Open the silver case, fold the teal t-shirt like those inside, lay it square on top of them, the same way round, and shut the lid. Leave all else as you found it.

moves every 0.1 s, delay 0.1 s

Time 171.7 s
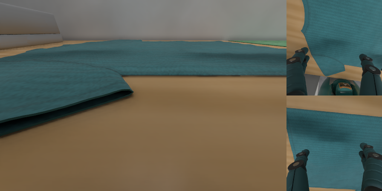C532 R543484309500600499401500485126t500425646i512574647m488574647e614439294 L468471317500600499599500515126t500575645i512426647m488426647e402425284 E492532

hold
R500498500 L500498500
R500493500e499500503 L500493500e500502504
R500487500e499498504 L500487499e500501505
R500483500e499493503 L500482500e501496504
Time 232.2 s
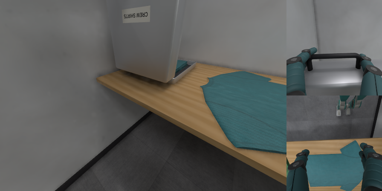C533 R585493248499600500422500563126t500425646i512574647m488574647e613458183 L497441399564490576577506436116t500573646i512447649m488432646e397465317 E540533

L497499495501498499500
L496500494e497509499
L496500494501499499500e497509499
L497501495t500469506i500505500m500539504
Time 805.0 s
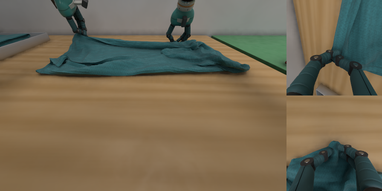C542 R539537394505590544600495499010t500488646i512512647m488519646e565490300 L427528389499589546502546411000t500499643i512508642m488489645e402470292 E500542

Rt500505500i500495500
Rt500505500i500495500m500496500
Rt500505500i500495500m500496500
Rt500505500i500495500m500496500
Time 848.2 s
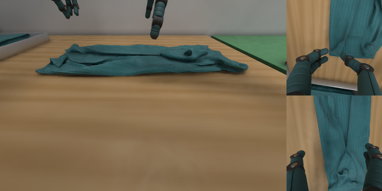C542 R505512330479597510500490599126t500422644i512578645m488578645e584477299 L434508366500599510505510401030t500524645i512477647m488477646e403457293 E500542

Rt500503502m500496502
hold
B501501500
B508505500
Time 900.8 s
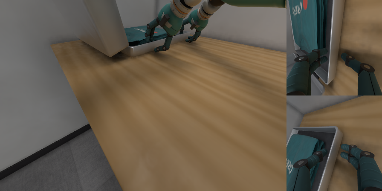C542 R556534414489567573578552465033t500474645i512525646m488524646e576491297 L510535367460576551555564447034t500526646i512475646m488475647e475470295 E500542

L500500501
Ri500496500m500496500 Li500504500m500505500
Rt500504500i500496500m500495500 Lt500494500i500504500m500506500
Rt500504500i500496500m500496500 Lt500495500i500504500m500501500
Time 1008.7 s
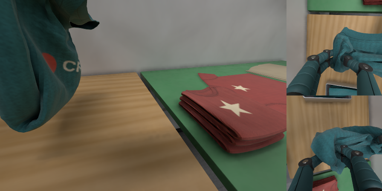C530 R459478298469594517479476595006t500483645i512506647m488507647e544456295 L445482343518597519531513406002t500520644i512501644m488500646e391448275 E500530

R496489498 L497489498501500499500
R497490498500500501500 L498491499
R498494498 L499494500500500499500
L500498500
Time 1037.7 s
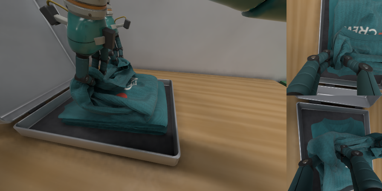C534 R464532314470590531519474595005t500483645i512506647m488506647e552495278 L471534360516599501490502401002t500520644i512501644m488500646e424476295 E508534

R486510501 L486509502
R488509501 L488507501499500501500
R489508501 L489507501
R490507501e491498500 L491506501499500501500
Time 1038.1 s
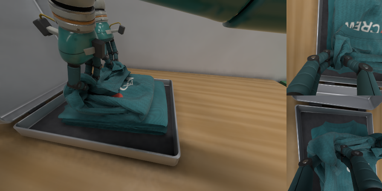C534 R459536315470590531519474595005t500483645i512506647m488506647e547496277 L466537361515599499490501401002t500520644i512501644m488500646e423478295 E508534

R491506500 L492506501
R495503500 L496503500500501501500
R498501500 L498501500
hold
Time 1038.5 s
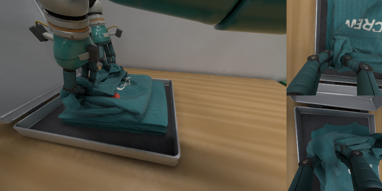C534 R457538315470590531519474595005t500483645i512506647m488506647e545496277 L464539361514599499489500401002t500520644i512501644m488500646e422478295 E508534

hold
R500500500
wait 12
R502495500 L502495500
R505490499 L504491499500499499500
R507487499 L507487499
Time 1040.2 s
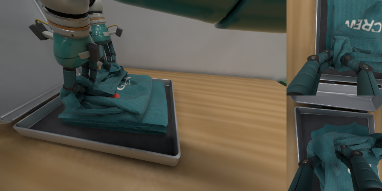C534 R458536315470590531519474595005t500483645i512506647m488506647e546495277 L465537361514599499490501401002t500520644i512501644m488500646e422477295 E508534

R508486499 L507487499501500499500
R509484500 L508486499501500499500
R509484499 L508485499501500499500
R510484499 L510484499501500498500
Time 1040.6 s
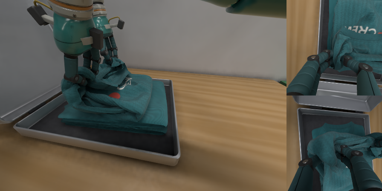C534 R462528314470590531519474595005t500483645i512506647m488506647e549493278 L468530360516599501490502401002t500520644i512501644m488500646e422475295 E508534

R511483499 L511484499
R513482499 L512484498500499499500
R514482498 L513483498501499498500
R514482498 L513483498
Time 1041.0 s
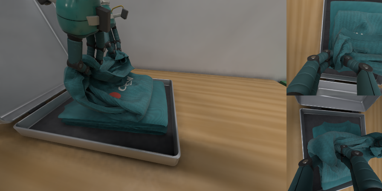C534 R468521314470590531519474595005t500483645i512506647m488506647e554490279 L474523360518598502491504400002t500520644i512501644m488500646e423472295 E508534

R515483498 L514484499501500498500
R516482498 L516483499501500498500
R518482498 L516483498501500498500
R519482498 L517483497501500498500
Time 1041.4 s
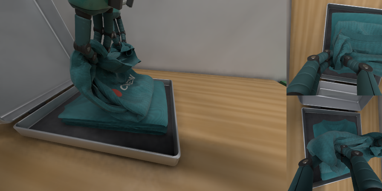C534 R475513313470590531519474595005t500483645i512506647m488506647e560487280 L480516359521598504491506401002t500520644i512501644m488500646e426469296 E508534

R519482498499500499500 L519483497502499498500
R520481498e516488501 L520482498502499498500
R522482498 L521483498501500498500
R523483497 L521484498501500498500
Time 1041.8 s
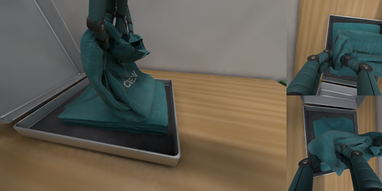C534 R484505312471591530519474595005t500483645i512506647m488506647e567483280 L489508358524597506492508401002t500520644i512501644m488500646e430465296 E508534

R523483497 L522484497501500497500
R523484497499500499500 L522485497501499497500
R524486498 L522487497501499498500
R524488497 L523488497502500498500
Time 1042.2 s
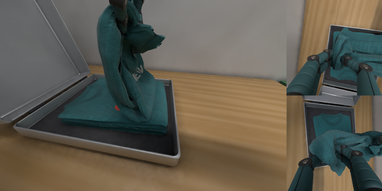C534 R493499311472591530519475595005t500483645i512506647m488506647e574480279 L497503357527596507493510401002t500520644i512501644m488500646e435462297 E508534

R524489497499499500500 L523489497502500498500
R524490497 L524491497501500498500
R524491498e523489493 L523492498501499498500
R524492498499500499500e526484492 L523493497501499498500
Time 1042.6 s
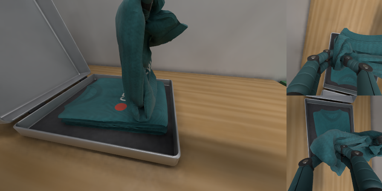C534 R505495310471591529518475595005t500483646i512506647m488506647e583478277 L509498356530595510494512401002t500520644i512501644m488500646e442460296 E508534

R524492497e523487491 L523493497501500498500
R523493497 L523494497501500498500
R523493497 L522494497501500498500
R523495497 L522495498501500498500
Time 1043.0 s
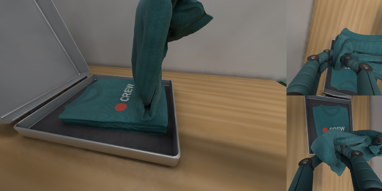C534 R513493309472592528518476595005t500483646i512506647m488506647e592475273 L517496355532594511495513401002t500520644i512501644m488500646e449459296 E508534

R523495497499500500500 L522495498501499498500
R522495498 L521495497501499498500
R521495498 L520496497
R519497497 L519497498501500499500
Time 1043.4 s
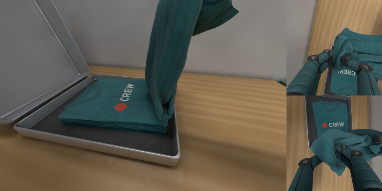C534 R524490308472592528518476596005t500483646i512506647m488506647e600475269 L528494354534593512496515401002t500520644i512501644m488500646e457457294 E508534

R519498497500500499500 L519498498501500498500
R518498498 L517498498
R516498498 L516498498
R515499498499500500500e512497491 L515499498501500499500
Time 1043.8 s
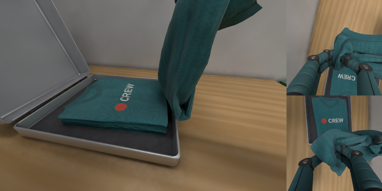C534 R531490307473592528517476596005t500483646i512506647m488506647e605475266 L535493353536592513496515401002t500520644i512501644m488500646e464456292 E508534

R513499498e512494491 L513500498
R508499499 L507499499
hold
hold
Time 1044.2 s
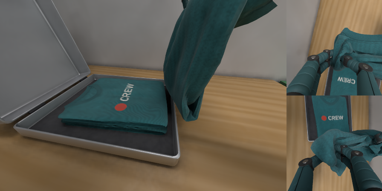C534 R534489307473592527517477596005t500483646i512506647m488506647e608473263 L538493353537592514496516401002t500520644i512501644m488500646e467455291 E508534

hold
hold
hold
hold
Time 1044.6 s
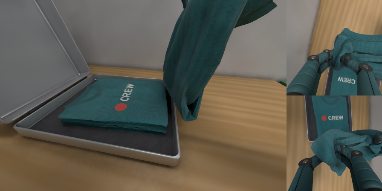C534 R534489307473592527517477596005t500483646i512506647m488506647e608473263 L538493353537592514496516401002t500520644i512501644m488500646e467456291 E508534

hold
hold
hold
hold
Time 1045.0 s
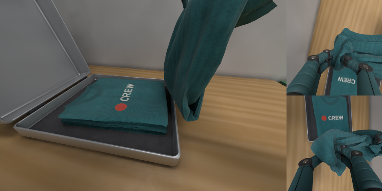C534 R534489307473592527517477596005t500483646i512506647m488506647e608473263 L538493353537592514496516401002t500519644i512501644m488500646e467456291 E508534

hold
hold
hold
hold
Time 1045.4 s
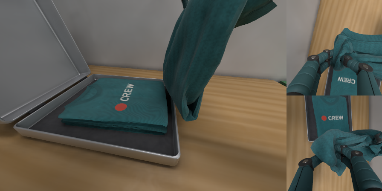C534 R534489307473592527517477596005t500483646i512506647m488506647e608473263 L538493353537592514496516401002t500519644i512501644m488500646e467456291 E508534

hold
R498503500 L498503501
R495506501 L495506501
R493508501 L493507502
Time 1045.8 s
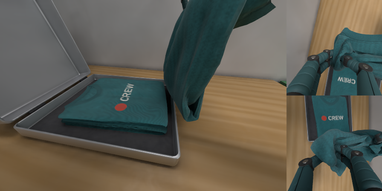C534 R533491307473592527517477596005t500483646i512506647m488506647e608474264 L537494353537592514496516401002t500519644i512501644m488500646e465457292 E508534

R492508501 L493507502
R492508501 L492507501
R492508501 L491508501500500501500
R491508501 L490507501
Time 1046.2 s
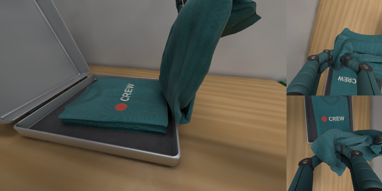C534 R530494307473592527517477596005t500483646i512506647m488506647e606476265 L533497354536592514496516401002t500519644i512501644m488500646e461459293 E508534

R489509501 L490508501
R488509501 L489508502
R488507501 L488507502499500501500
R487506501 L487506502
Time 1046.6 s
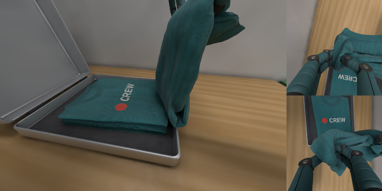C534 R524498308473592527518477596005t500483646i512506647m488506647e603478267 L528501354535593513496515401002t500520644i512501644m488500646e456461295 E508534

R485506502 L486505502
R483506502500499499500 L484505502499501500500
R483505502 L482505502499501501500
R483505502 L482505502499500501500
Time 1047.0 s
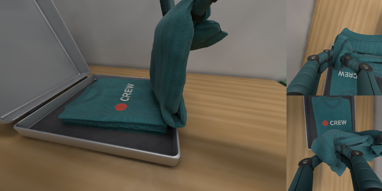C534 R518500309474593527516477596005t500483646i512506647m488506647e597478270 L522503355535593512495514401002t500520644i512501644m488500646e450463296 E508534

R483505502 L483505502499500501500
R483506501 L484506502
R483507502501500499500 L484507502499501501500
R483509502 L484508502
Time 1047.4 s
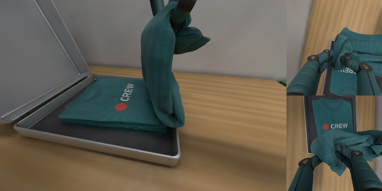C534 R510504309475593527516476596005t500483646i512506647m488506647e591479274 L514506356533594510494513401002t500520644i512501644m488500646e444464297 E508534

R484510502 L484509502499500501500
R484511501 L484510502498500500500
R484512501 L484511502
R485512502501501499500 L485512502499501501500
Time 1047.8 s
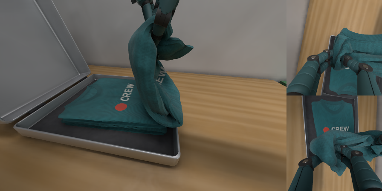C534 R503509310475593528517476596005t500483646i512506647m488506647e586481276 L507511357533594508494511401002t500520644i512501644m488500646e438467297 E508534

R485513502 L485512502e491510500
R486513501 L486512502499500501500
R486514501 L486513501
R487513501 L487512501499500501500
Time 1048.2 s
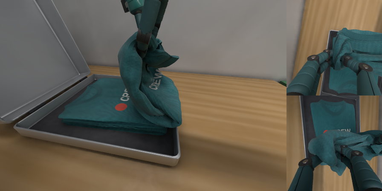C534 R497514311476593528517475595005t500483645i512506647m488506647e580484277 L501516357532594507493510401002t500520644i512501644m488500646e434471297 E508534

R488513501500500499500 L487513502
R488514501 L488513502499500501500
R488514502 L489514501499501501500
R489514501 L489514501
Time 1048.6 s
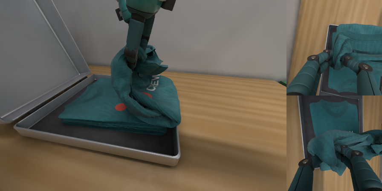C534 R492521311477593528517475595005t500483645i512506647m488506647e576487278 L496522358531595506492508401002t500520644i512501644m488500646e432474296 E508534

R490514501 L490514502499500500500
R490514501500500499500 L490513502499500501500
R491514501 L491513501499500501500
R491512501 L491512501
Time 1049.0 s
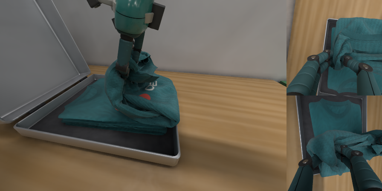C534 R488527312478593528517475595005t500483645i512506647m488506647e572489278 L492528358530595504493507401002t500520644i512501644m488500646e430476296 E508534

R491513500 L491512501499501501500
R492512501500500499500 L492511501
R493512501 L493511500499500500500
R493511501 L493511501
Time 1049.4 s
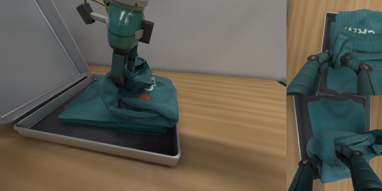C534 R485531312478594528516475595005t500483645i512506647m488506647e568492278 L489532359530595503492506401002t500520644i512501644m488500646e428479295 E508534

R493511500 L493511501
R494510500 L494510501
R495509501500500499500 L494508501499501500500
R495508501 L495508500
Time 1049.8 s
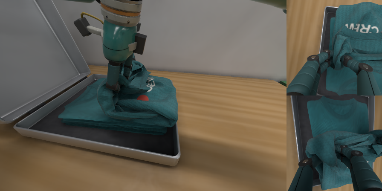C534 R482536312479594528516475595005t500483645i512506647m488506647e566494278 L486536359530595502492505400002t500520644i512501644m488500646e427481295 E508534

R495507500 L496507500
L497504500
R499501500 L499501500
hold
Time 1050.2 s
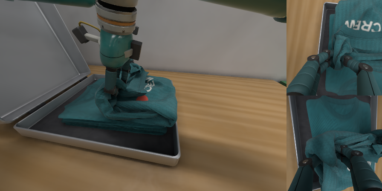C534 R481538312479594528516475595005t500483645i512506647m488506647e564495278 L485538359530595502491505401002t500520644i512501644m488500646e427482295 E508534

hold
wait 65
R500499500501496499500e501494502
R500498501502493498500 L500499500
R500497501502491497500 L500497500499500499500
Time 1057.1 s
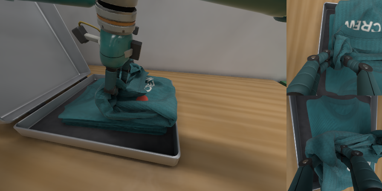C534 R481537312479594528513474596005t500483645i512506647m488506647e565493278 L485538359530595502491505401002t500520644i512501644m488500646e427482295 E508534

R499497500502490497500 L500497500
R499497501502488496500 L500498500499500499500
R499497501502487496500 L500498500
R499496501503487496500 L500497501499500499500
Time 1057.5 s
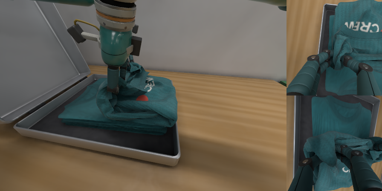C534 R480536313479594528493470595005t500483645i512506647m488506647e564490279 L485537359531595501491504400002t500520644i512501644m488500646e427481295 E508534

R499496501503486496500 L499496501499500498500
R498495501503485495500 L500496500
R499495501503485495500 L499497500500500499500
R498495501503484495500 L500497500499501498500
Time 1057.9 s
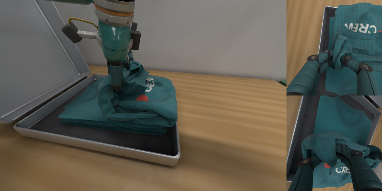C534 R480534313480594528471467590005t500483645i512506647m488506647e564487280 L485535359533594500491503400002t500520644i512501644m488500646e427481295 E508534

R499496501503484496500 L500497500
R499495501503484496500 L500496500499500498500
R499495501504484495500 L500496500
R498495501504484495500m500489495 L499497500499500499500
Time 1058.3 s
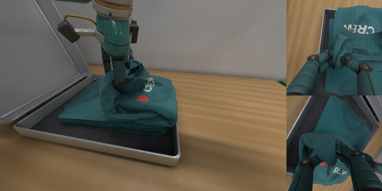C534 R479532314479594528449465578005t500483645i512506647m488505646e564484280 L485534359536593498491502400002t500520644i512501644m488500646e426481295 E508534

R499496501503485495500 L499497500499500499500
R499495501503485495500 L500496500499500498500
R499496501503486496500 L500496500
R499496501502487496500 L500497500500501499500
